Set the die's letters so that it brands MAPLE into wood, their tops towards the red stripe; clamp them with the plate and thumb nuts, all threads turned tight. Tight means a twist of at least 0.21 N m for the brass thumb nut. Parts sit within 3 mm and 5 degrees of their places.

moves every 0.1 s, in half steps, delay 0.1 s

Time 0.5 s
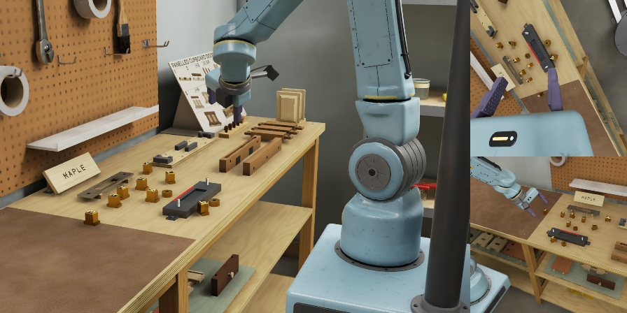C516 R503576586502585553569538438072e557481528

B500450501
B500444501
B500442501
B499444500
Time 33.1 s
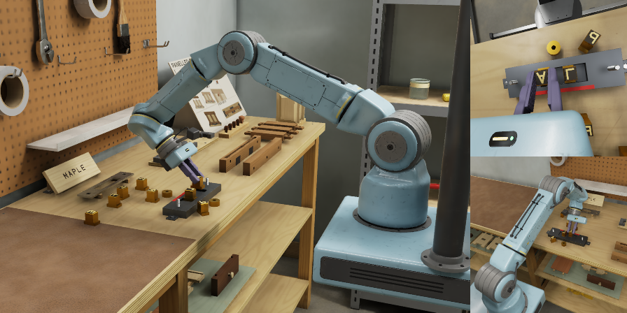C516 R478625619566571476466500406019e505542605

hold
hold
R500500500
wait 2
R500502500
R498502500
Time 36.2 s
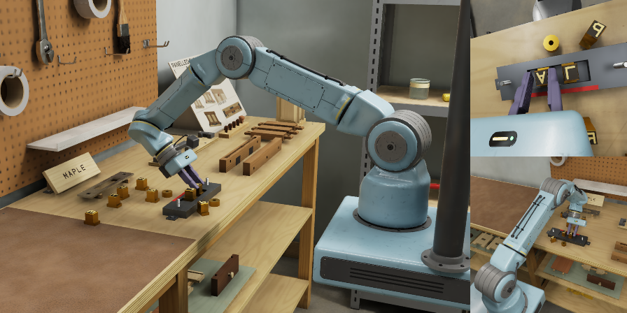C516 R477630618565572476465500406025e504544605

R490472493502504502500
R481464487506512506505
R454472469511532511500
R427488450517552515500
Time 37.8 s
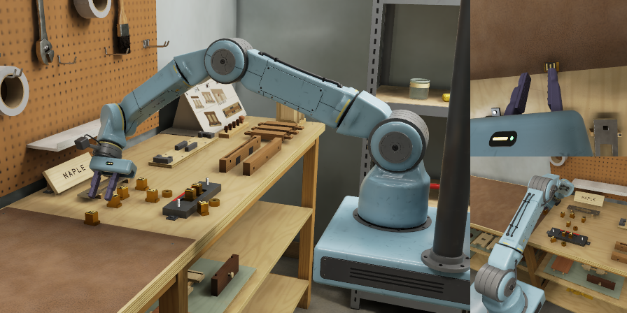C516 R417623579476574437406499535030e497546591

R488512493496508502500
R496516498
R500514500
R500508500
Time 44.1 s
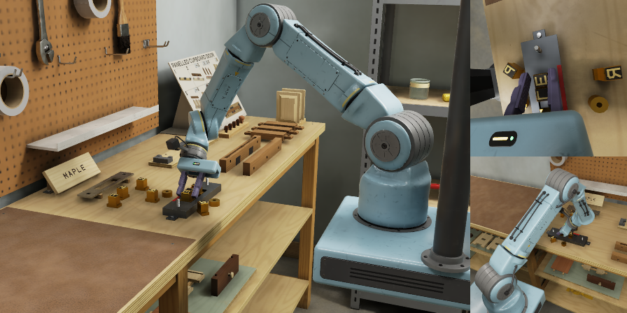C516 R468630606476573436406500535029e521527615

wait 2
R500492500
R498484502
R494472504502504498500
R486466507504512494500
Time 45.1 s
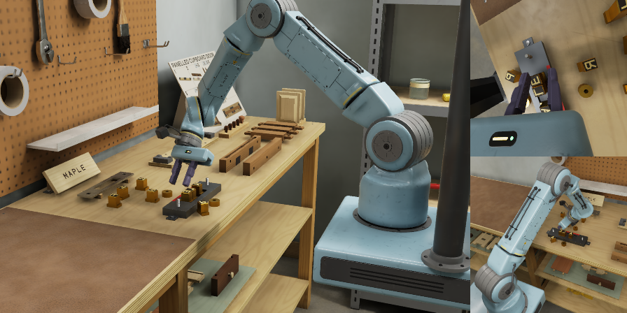C516 R460623610468581451420505560029e519519604

R444500533519576489500
R444500531514576495500
R444500529512576503500
R446500527510576509500
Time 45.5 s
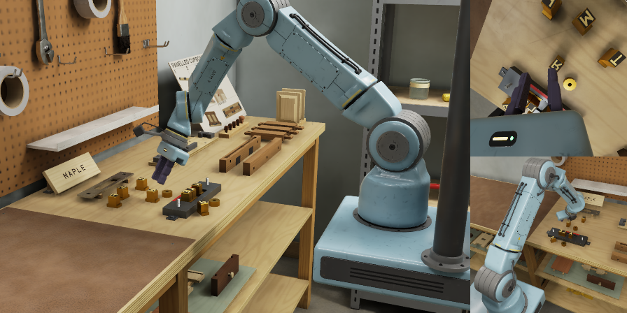C516 R447623617455588483466500594029e513518591

R461500520507558510500
R473500515505538510500e500502502
R477500513503530510500
R477500511501530510500
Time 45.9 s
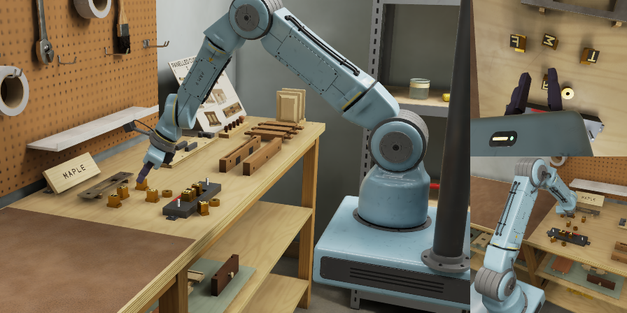C516 R439623621446584507505495600029e512519589

R479502509501528510500e489508485
R479502511501530512500e469516446
R475502511501530514500e458524422
R473498511501530516500
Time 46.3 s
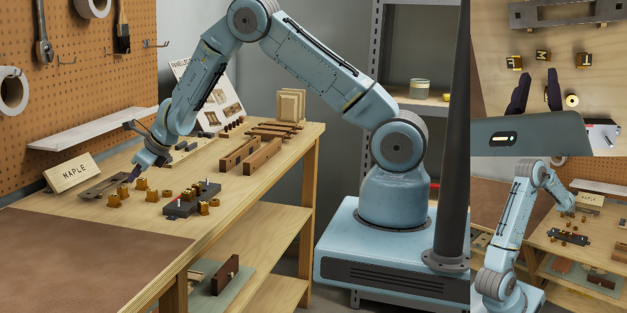C516 R435623623443579520527496596029e507522580

R475498511501528516500
R479500509501524514500
R486506507499516510500
R494512504
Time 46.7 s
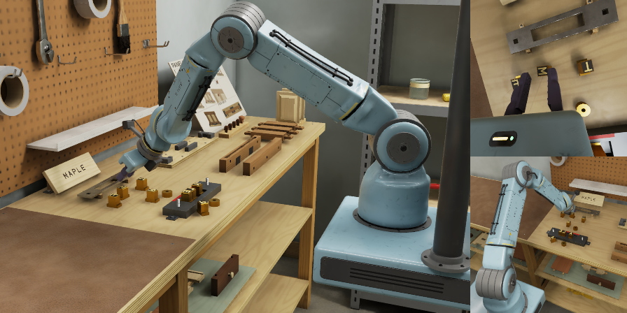C516 R430623625439573531546500589029e501528569

R498516502502502502500
R498512498
R500508498500500500500
R502504502
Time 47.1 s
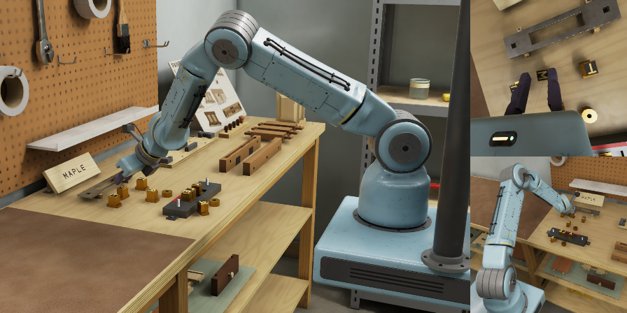C516 R429626625439572533547500588029e499531566

hold
hold
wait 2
R500502500
R500506500
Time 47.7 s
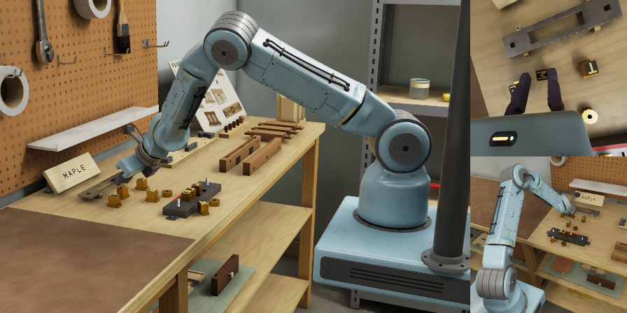C516 R429626625439572533547500588029e499531567

R498514498
R498520498
R498522498
R500522500
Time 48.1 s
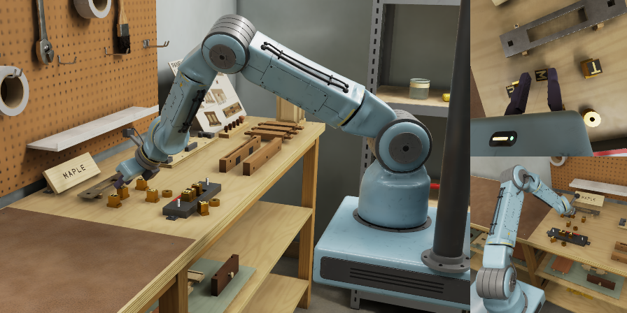C516 R429630625439572533547500588029e497535566

R500516498
R498510498500498500483
hold
R498500498500500500500
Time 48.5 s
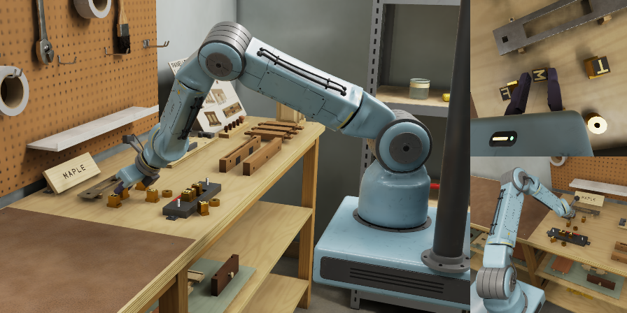C516 R429633625439572532546500589027e496537565

hold
hold
hold
R500490500
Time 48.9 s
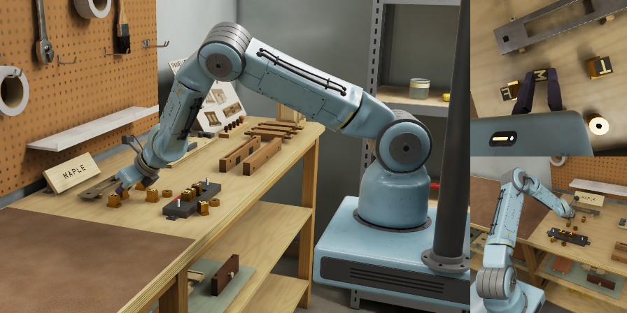C516 R429633624439572532547500588021e496537565

R500478500
R504456500500498498500
R508442500500494496500
R516452503498486492500
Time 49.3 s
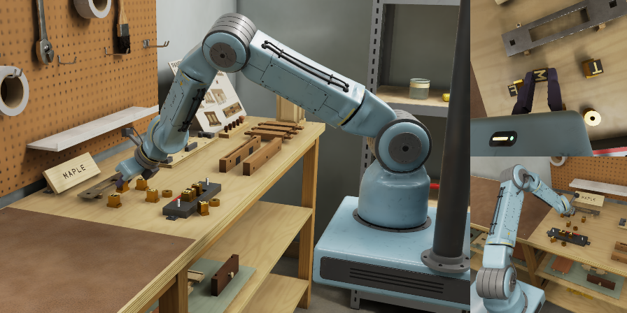C516 R429624624439573531545499589021e500529568

R524472503499478488500e542450566
R528482506499474486500e546458579
R526482501499472486500e553462593
R524486505499474488500e551472589
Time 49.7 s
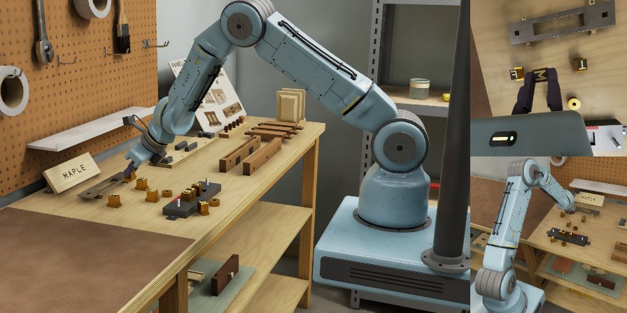C516 R435619625442579520527496596021e510519584

R524494505499474490500e533486556
R524500501498474492500e511494515
R526502499499474490500e499498490
R526500503499474490500e497498490
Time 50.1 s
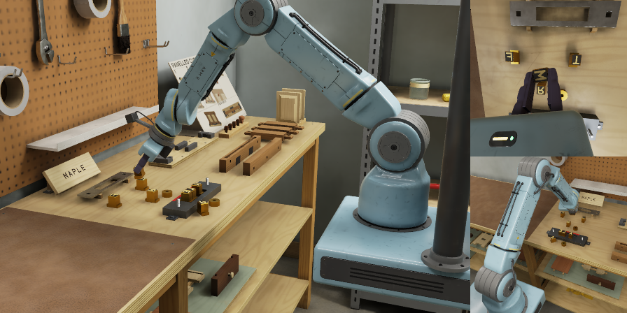C516 R440618626445583508508495600021e514517590

R536500504497464490500
R552500507495442488500
R566500508493428490500
R572500506488422495500
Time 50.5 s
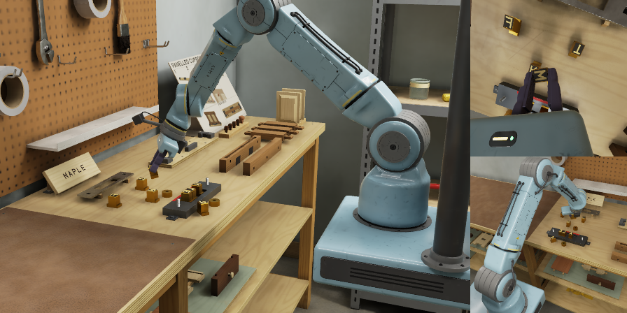C516 R451619627454587485468499595021e518516597

R570500504486424503500
R572500504483424509500
R568500504481430513500
R562500504481436517500
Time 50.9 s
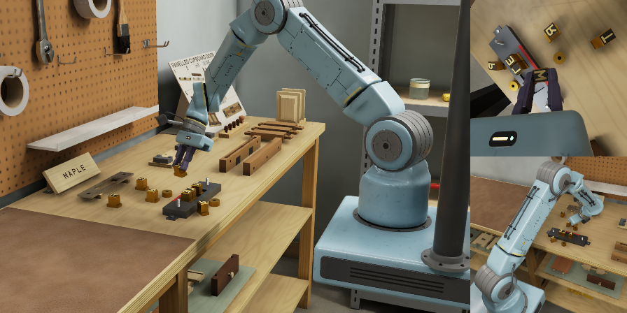C516 R467619627467582453422505563021e526520613

R550506503483448517500
R538516500485462515500
R524524499489476511500
R512526499494488506500
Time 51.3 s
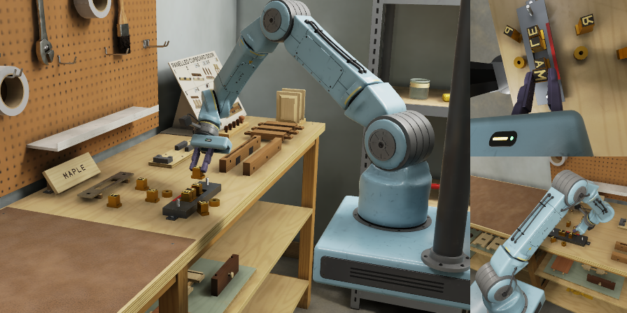C516 R475622628476573436407501536021e531526624

R504518498
R500510500
R500504502
R500504500
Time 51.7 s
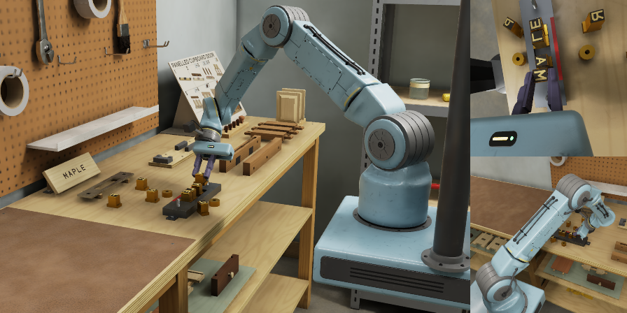C516 R476625628476572435406501535021e530529626

hold
R500500500
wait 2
R500500500
R500502498
R500504496502500502500
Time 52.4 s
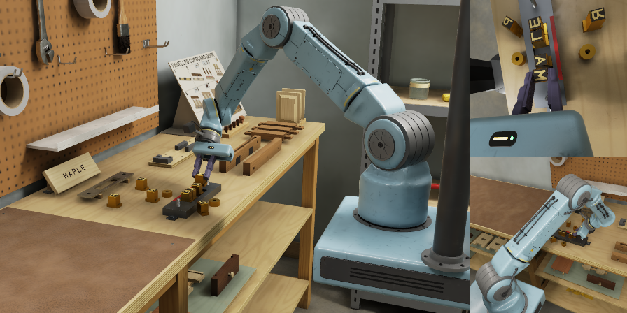C516 R476625628476572435406501535021e530529626

R498506494
R498506494502500502500
R498510496
R500510498
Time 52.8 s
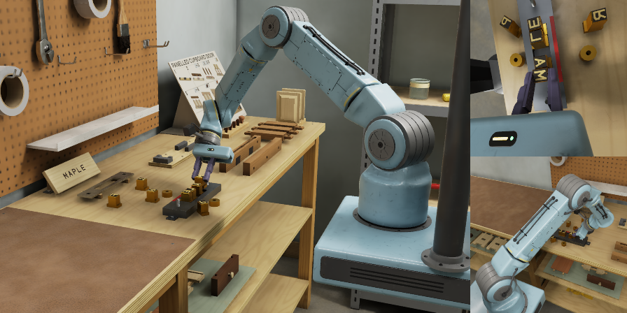C516 R476627627475573436406499535021e530529626

R500510500
R500510500
R500510500
R500508500
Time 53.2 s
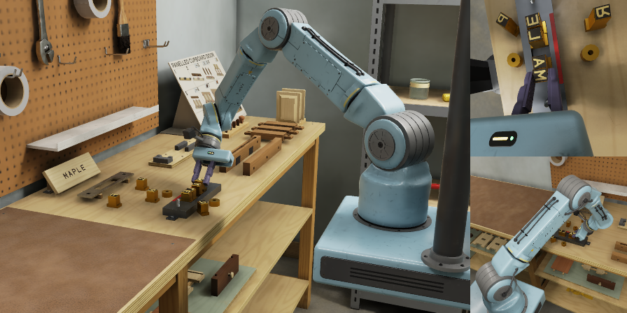C516 R476629626475573436406499535021e529531626

R500504500
hold
hold
R500500500500500500510
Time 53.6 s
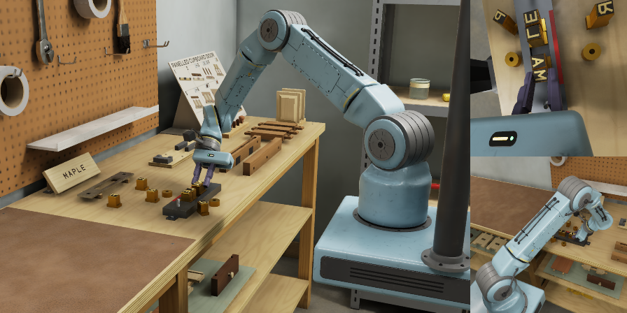C516 R476630626475573436406499535021e529531626

R500500500500500500508
hold
hold
hold
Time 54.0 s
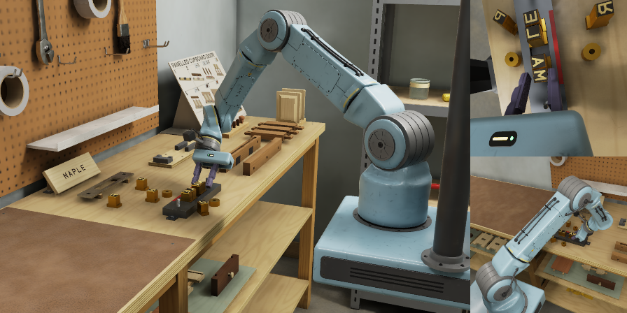C516 R476630626475573436406499535029e529531626

hold
R500492502
R498484500
R498472494502506498500
R501464482504514496500
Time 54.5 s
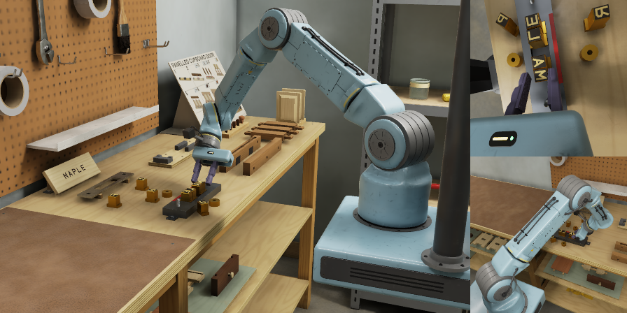C516 R475627626475573437407499536029e529528625

R504470458508532494500
R508486436511550491500
R510496432508552492500e524442457
R511498443504546496500
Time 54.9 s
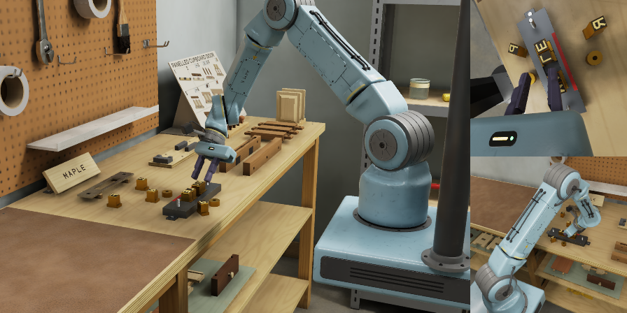C516 R476623614461578452423500563029e533515615

R511498451502544498500
R509498452502538498500
R506500462502530500500
R506502466500528502500e503486484
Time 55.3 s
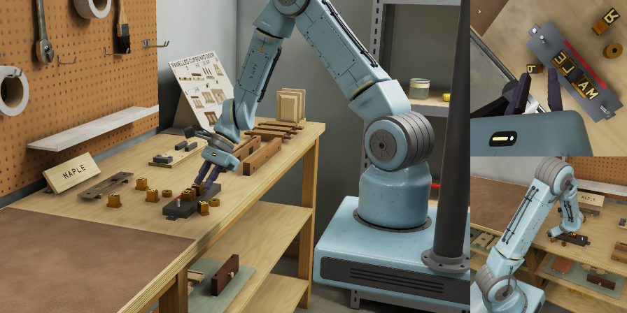C516 R478623604449579466444500583029e537509611

R506504472498522502500
R503508482500514500500
R502512492500508500500
R500514496
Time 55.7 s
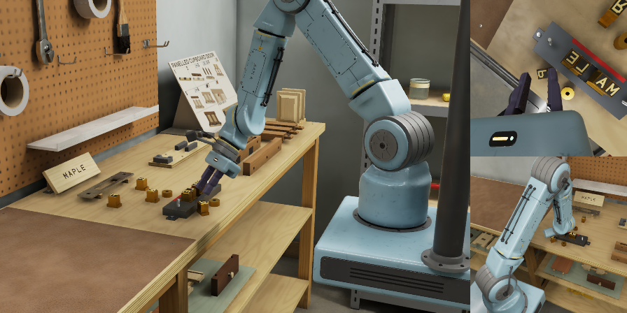C516 R479624600445579472454500589029e535508608

R500512500
R498508500
hold
hold
